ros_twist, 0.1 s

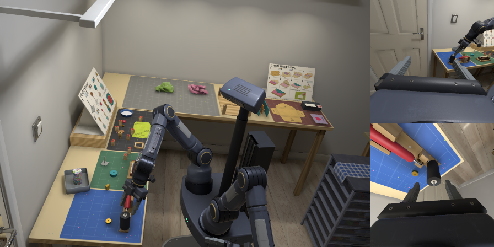R 488 96 124, 35 24 -91, -57 82 0, 66. L 254 474 257, 88 -48 -7, -48 -88 -4, 110. Base. Camera 637 1183 1285, -27 -81 -53, -96 24 12

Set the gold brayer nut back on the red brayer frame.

right_twist: {linear: {x: 0.102, y: -0.043, z: 0.035}, angular: {x: -0.03, y: 0.37, z: -0.46}}
right_gripper: {position: 0.066}
left_twist: {linear: {x: 0.004, y: 0.002, z: -0.002}, angular: {x: 0.00, y: 0.00, z: 0.00}}
left_gripper: {position: 0.110}
cmd_vel: {linear: {x: 0.000, y: 0.000}, angular: {z: 0.00}}
